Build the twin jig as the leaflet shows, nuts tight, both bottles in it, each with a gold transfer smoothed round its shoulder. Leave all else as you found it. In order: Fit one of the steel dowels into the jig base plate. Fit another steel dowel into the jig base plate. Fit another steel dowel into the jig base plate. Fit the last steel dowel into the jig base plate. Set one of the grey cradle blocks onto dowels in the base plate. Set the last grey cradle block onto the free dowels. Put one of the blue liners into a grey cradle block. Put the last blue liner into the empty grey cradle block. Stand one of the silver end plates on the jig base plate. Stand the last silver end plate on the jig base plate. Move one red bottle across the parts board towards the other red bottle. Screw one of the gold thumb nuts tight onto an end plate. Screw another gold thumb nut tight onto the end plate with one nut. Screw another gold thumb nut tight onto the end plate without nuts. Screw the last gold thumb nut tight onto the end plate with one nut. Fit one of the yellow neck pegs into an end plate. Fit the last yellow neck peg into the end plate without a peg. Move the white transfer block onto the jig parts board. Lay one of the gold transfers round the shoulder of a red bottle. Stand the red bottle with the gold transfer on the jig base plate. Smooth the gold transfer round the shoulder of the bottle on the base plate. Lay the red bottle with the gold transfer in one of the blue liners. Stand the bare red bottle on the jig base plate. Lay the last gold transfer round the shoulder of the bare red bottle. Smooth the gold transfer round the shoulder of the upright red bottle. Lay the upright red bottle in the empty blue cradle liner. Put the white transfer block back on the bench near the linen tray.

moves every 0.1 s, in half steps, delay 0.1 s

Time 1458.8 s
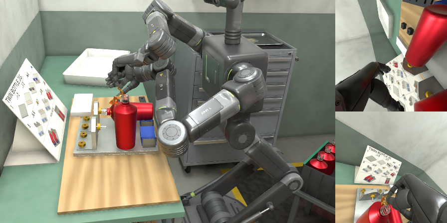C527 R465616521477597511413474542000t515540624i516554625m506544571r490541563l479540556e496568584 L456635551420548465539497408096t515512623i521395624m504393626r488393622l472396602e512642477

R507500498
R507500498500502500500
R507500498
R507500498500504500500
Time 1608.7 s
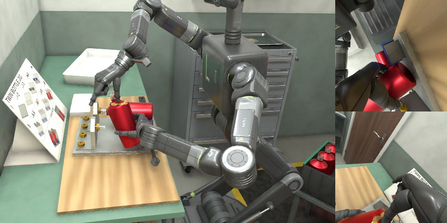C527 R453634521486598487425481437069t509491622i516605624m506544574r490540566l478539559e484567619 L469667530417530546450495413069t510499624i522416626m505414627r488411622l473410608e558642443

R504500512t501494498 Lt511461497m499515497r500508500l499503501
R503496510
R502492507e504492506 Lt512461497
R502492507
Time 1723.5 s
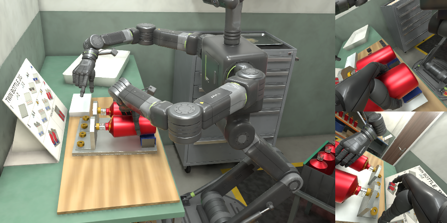C527 R424649571497597474486474404072t516488623i516605624m506544574r490541566l478539559e481608662 L480667537522597494506492400067t515499624i521417626m504417626r487417621l472411609e519616457

hold
hold
hold
hold
hold
hold
hold
hold
hold
hold
hold
Lt497438483r501510498
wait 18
L501496498
L501496498499502504500
L501498496499504508500
L499500497499504508500
L497500497
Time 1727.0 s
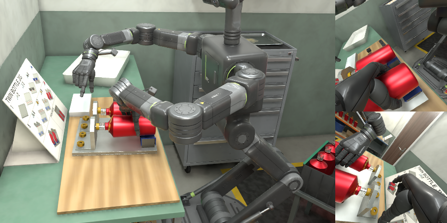C527 R424649571497597474486474404072t516488623i516605624m506544574r490541566l478539559e481608662 L480668536519598493504492400067t515499624i521417626m504417626r487417621l472411609e520616457

L498504499
L500506500499500502500
hold
hold
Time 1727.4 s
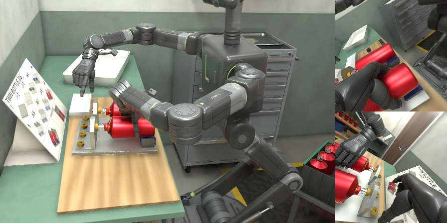C527 R424648571497597474486474404072t516488623i516605624m506544574r490541566l478539559e481608662 L479669536518598493504493400067t515499624i521417626m504417626r487417621l472411609e520617457

hold
hold
hold
hold
hold
hold
L502500501
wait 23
Lt499444488i500531494m501519495r501509499l502507502
L502502501t496473499i500514499m501509499r501504500l501504501
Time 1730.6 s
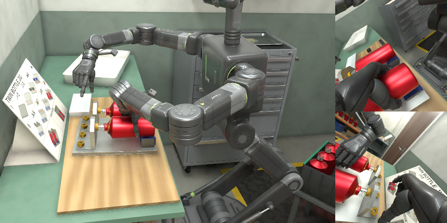C527 R424649571497597474486474404072t516488623i516605624m506544574r490541566l478539559e481608662 L479669536518598494504493400067t515499624i521417626m504417626r487417621l472411609e520617457

Lt499500500i499500500m499500500r500499500l500501500
L502500501t498501500i500499500m500499500l501500500
Lt498500500i500498500m500498500r500497500
L502498501t498499500i500497500m500497500r500497500l501498499
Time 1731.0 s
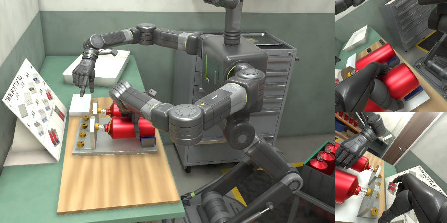C527 R424648571497597474486474404072t516488623i516605624m506544574r490541566l478539559e481608662 L479669536518598494504493400072t517504624i521416625m504416626r488416622l472410609e520617457

Lt498501500i500495500m500496500r500496500l500497499e497490503
Lt498506500i500485500m500487500r500487500l500495498
Lt498511498i500480499m500483499r500486500l500488494
Lt499508498i500473494m500483499r500486500
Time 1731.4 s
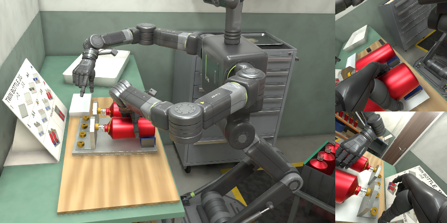C527 R424648571497597474486474404072t516488623i516605624m506544574r490541566l478539559e481608662 L479669536518598493504492400084t515509624i521413626m504407626r488406622l473406607e520616457

Lt500502499i500474492r500491500l499492496
Li500488496m500496500r500494500
Li500502502l499496498
L503496499i500507504
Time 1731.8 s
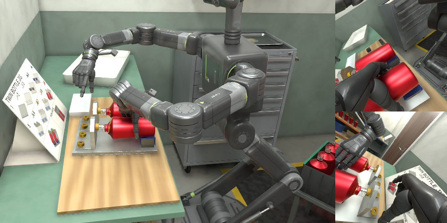C527 R424649571497597474486474404072t516488623i516605624m506544574r490541566l478539559e481608662 L479669536518598493504492400096t515513622i521387621m504394625r487394622l472397603e519616457

hold
L503496499
L501494498t500500501
L500486500
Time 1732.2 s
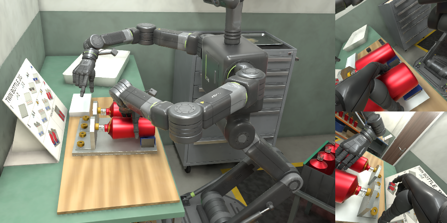C527 R424648571497597474486474404072t516488623i516605624m506544574r490541566l478539559e481608662 L479669536518598493504492400096t515513622i521394624m504394625r487393622l472396602e520616457

L502472501
L504452501
L503434499
L503428499
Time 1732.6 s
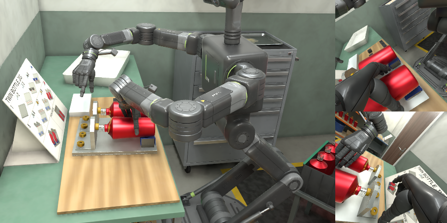C527 R424649571497597474486474404072t516488623i516605624m506544574r490541566l478539559e481608662 L479662536518598493504492400096t515512623i521394624m504394625r487393622l472396602e519612457

L502428501e497464503
L502438501e496466505
L502450501
L503470499
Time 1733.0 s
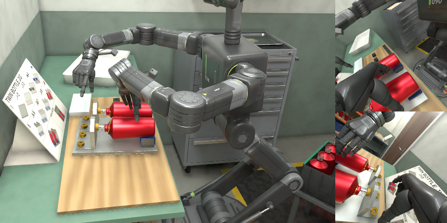C527 R424648571497597474486474404072t516488623i516605624m506544574r490541566l478539559e481608662 L479648536518598493504492400096t515512623i521394624m504394625r487393622l472396602e519606457

hold
L503496499
hold
hold
hold
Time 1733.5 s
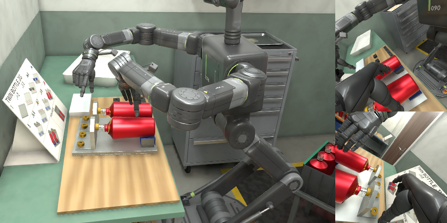C527 R424649571497597474486474404072t516488623i516605624m506544574r490541566l478539559e481608662 L479646536518598493504492400096t515512623i521394624m504394625r487393622l472396602e519605457

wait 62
R505494510501492503500 L505488481
R509490522505484504500 L510478461
R511484534506476506500 L515472448
R514480539507470509500 L517470442
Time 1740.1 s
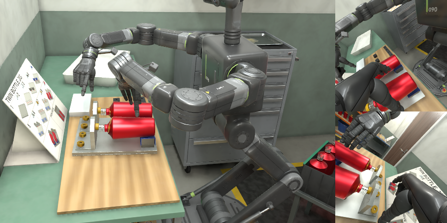C527 R425648575497597476493476403072t516488623i516605624m506544574r490541566l478539559e481608663 L480643531518598493504492400096t515512623i521394624m504394625r487393622l472396602e523604454

R513480545507468509500 L516470440e539488469
R513480547509466510500 L516470440
R513480547509466512500 L517470442
R515478548509466512500 L517468442
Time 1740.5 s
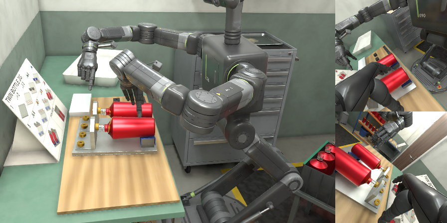C527 R427644584495598481518482403072t516488623i516605624m506544574r490541566l478539559e482607664 L484637518518598493504492400096t515512623i521394624m504394625r487393622l472396602e531602447

R514478550509468510500 L515468442
R515480548509468510500e503482503 L514470443
R513482545509468510500 L514474450
R512482543507470509500 L512478460
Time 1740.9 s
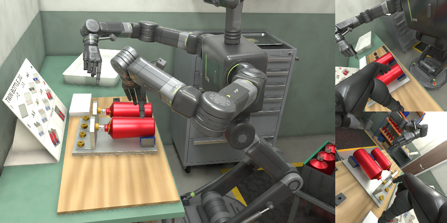C527 R430640595491598485542490410072t516488623i516605624m506544574r490541566l478539559e483604666 L486631506518598493504492400096t515512623i521394624m504394625r487393622l472396602e538602444

R510484536506476506500 L507486475
R508490526505484504500
R504494512504492501500
R503496503502496501500
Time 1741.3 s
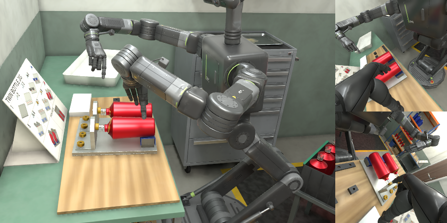C527 R431637601489598487556495417072t516488623i516605624m506544574r490541566l478539559e483603666 L487629501518598493504492400096t515512623i521394624m504394625r487393622l472396602e540602443

hold
hold
hold
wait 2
Ri501500500m500500505
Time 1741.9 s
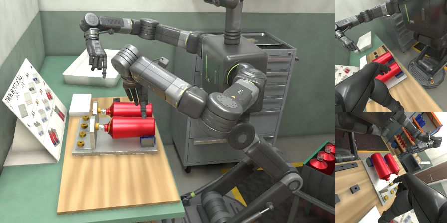C527 R431637601489599487557496418072t516488623i516605624m506544574r490541566l478539559e483603666 L487629501518598493504492400096t515512623i521394624m504394625r487393622l472396602e540601443

Ri504501500m499505525
R502498501i507501500m498530544
Ri507500500m498554542
Rm500550523
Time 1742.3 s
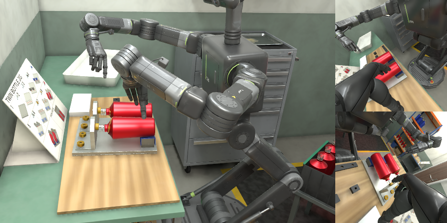C527 R431637602489599487557496418086t516488623i522606624m503571620r490541566l478539559e483603666 L487629501518598493504492400096t515512623i521394624m504394625r487393622l472396602e540601443

Rm503534505
Rm502515500
hold
B500499501
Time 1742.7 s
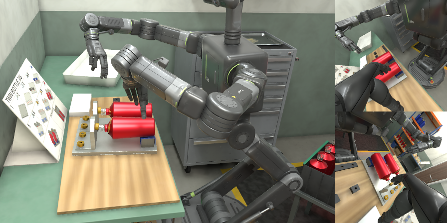C527 R431637602489599487557496418096t516488623i524605624m506606625r490541566l478539559e483603666 L487629501518598493504492400096t515512623i521394624m504394625r487393622l472396602e540601443

B500490509
B500476522
L501496509 B500462536
B501452544
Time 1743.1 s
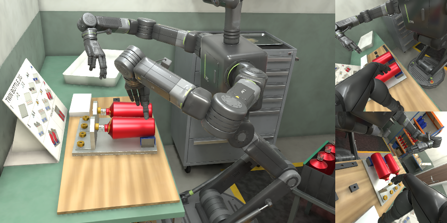C527 R428637601489599487562496421096t516488623i524605624m506606625r490541566l478539559e476603669 L490629504518598494510492401096t515512623i521394624m504394625r487393622l472396602e545601450

B501448548
B501451545
B501461537
B501474524
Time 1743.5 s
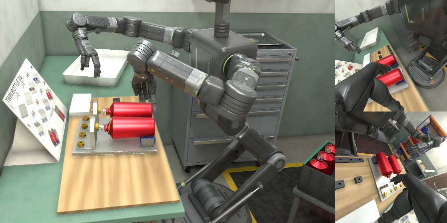C527 R419638604492598485571495430096t516488623i524605624m506606625r490541566l478539559e459603675 L494628516519598496523491403096t515512623i521394624m504394625r487393622l472396602e556601467

B500488512
B497491512
B492480524
B488464541
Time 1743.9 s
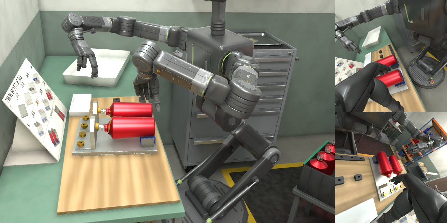C527 R419637599492599486575497434096t516488623i524605624m506606625r490541566l478539559e453603676 L498630516519598498529493404096t515512623i521394624m504394625r487393622l472396602e562602474

B486453552
B485448558
B485451554
B488459547
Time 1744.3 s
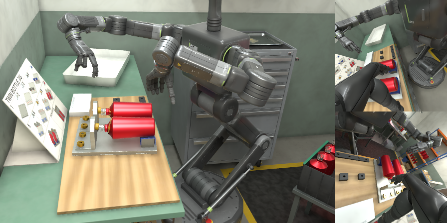C527 R417637601495598483585495447096t516488623i524605624m506606625r490541566l478539559e439603679 L508628531519598500543491410096t515512623i521394624m504394625r487393622l472396602e579601497

B492472532
B496488515
hold
hold
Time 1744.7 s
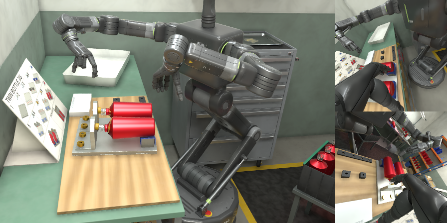C527 R416637598496599484588496452096t516488623i524605624m506606625r490541566l478539559e434603678 L512629535519598501549492413096t515512623i521394624m504394625r487393622l472396602e585602506

hold
hold
hold
hold
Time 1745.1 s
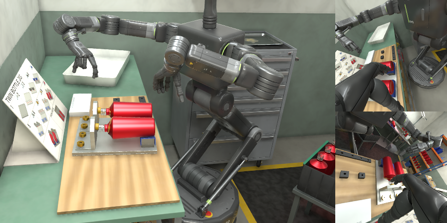C527 R417637598496599484588496452096t516488623i524605624m506606625r490541566l478539559e434603679 L512629534519598502549492413096t515512623i521394624m504394625r487393622l472396602e585601505

hold
hold
hold
hold
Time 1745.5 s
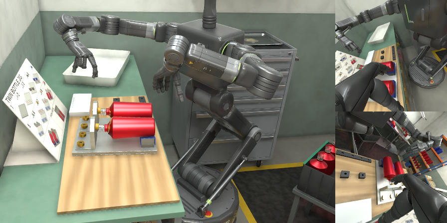C527 R417637598496599484588496452096t516488623i524605624m506606625r490541566l478539559e434603679 L512629534519598502549492413096t515512623i521394624m504394625r487393622l472396602e585601505

hold
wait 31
R497508509500492500500
R491520520500484500500
R483532530500476500500
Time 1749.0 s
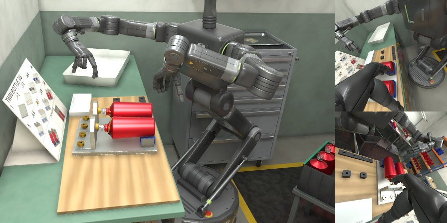C527 R416639600497599483590496457096t516488623i524605624m506606625r490541566l478539559e434604678 L512629534519598502549492413096t515512623i521394624m504394625r487393622l472396602e585601505

R480540537500468500500
R477546540500464500500
R477546540500464500500
R477546540499464502500
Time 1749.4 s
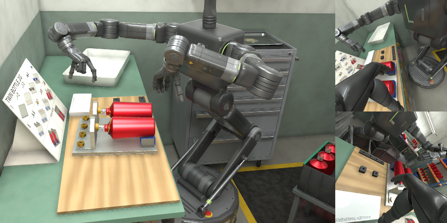C527 R411649608501598483598495481096t516488623i524605624m506606625r490541566l478539559e434608675 L512629534519598502549492413096t515512623i521394624m504394625r487393622l472396602e585601505

R479546541499464502500
R477548540500464500500
R478550537500466500500
R487556523500474500500e501514473
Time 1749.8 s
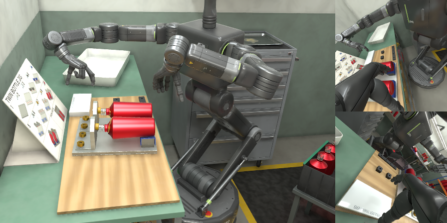C527 R406660616506598483600495507096t516488623i524605624m506606625r490541566l478539559e434612670 L512629534519598502549492413096t515512623i521394624m504394625r487393622l472396602e585601505

R494560511500484500500
R499554502501492503500
R503544497
R503524497
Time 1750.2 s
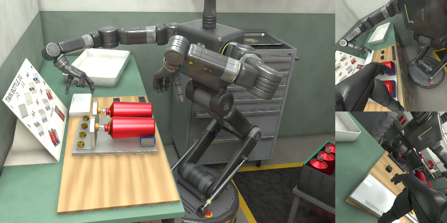C527 R405672617507598484599496514096t516488623i524605624m506606625r490541566l478539559e434616667 L512629534519598502549492413096t515512623i521394624m504394625r487393622l472396602e585601505

R503506499500500500500
hold
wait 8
R502500501
R503512497
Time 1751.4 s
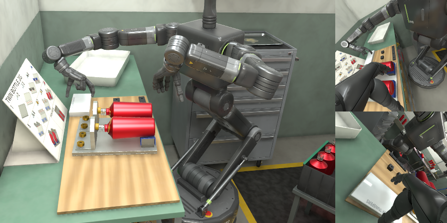C527 R405673617507598484599496514096t516488623i524605624m506606625r490541566l478539559e434617666 L512629534519598502549492413096t515512623i521394624m504394625r487393622l472396602e585601505

R506528494
R506534494
R504532495
R504528495
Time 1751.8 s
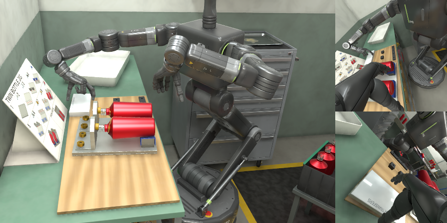C527 R406679615507598484599496514096t516488623i524605624m506606625r490541566l478539559e435620664 L512629534519598502549492413096t515512623i521394624m504394625r487393622l472396602e585601505

R504522495
R503512499
hold
hold
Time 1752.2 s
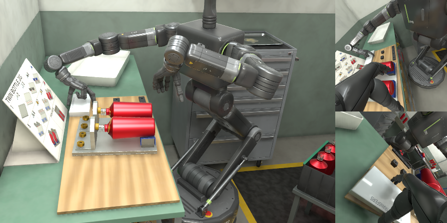C527 R406683615507598484599496514096t516488623i524605624m506606625r490541566l478539559e435622663 L512629534519598502549492413096t515512623i521394624m504394625r487393622l472396602e585601505

hold
Rt499508502i500493502m500497500
R502498501t499510502i500490502m500495500
Rt500509501m500495500
Rt500505500i500499500m500495500
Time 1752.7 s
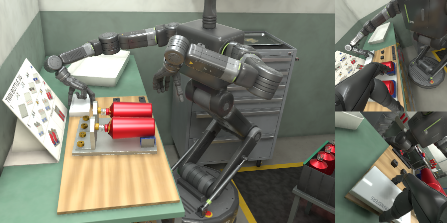C527 R406683615507598484599496514090t515495624i524598625m506601625r490541566l478539559e435622663 L512629534519598502549492413096t515512623i521394624m504394625r487393622l472396602e585601505

Rt500499500i500501500m500495500
Rm500495500
Rt500503500i499499500m501500500
Rt500516501i499493501m500496500r500500499l500501499
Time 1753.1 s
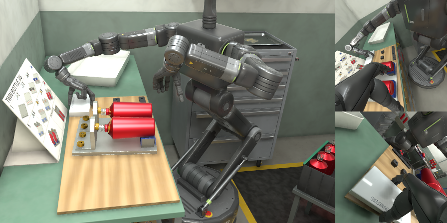C527 R406683615507598484599496514087t515496624i524598625m506598625r490541566l478539559e435622663 L512629534519598502549492413096t515512623i521394624m504394625r487393622l472396602e585601505

Rt501527501i499488502m500490500r500500497l501500497
Rt501533500i499484502m500484500l501501497
Rt501531500r500500497
Rt501532499i499483501m500484499r499500497l501500498
Rl500500498
Rr500500497l500500498
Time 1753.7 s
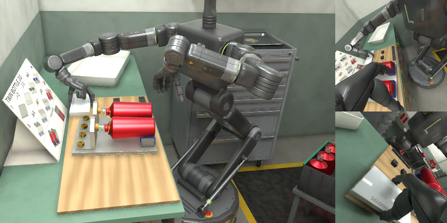C527 R406683615507598484599496514084t515498624i524597625m506597625r490540561l479540555e435622663 L512629534519598502549492413096t515512623i521394624m504394625r487393622l472396602e585601505

hold
R501494503r500501497l500501498
R502482505500502500500
R504470508500504500500
R508460520500512500500r500501498l500501498
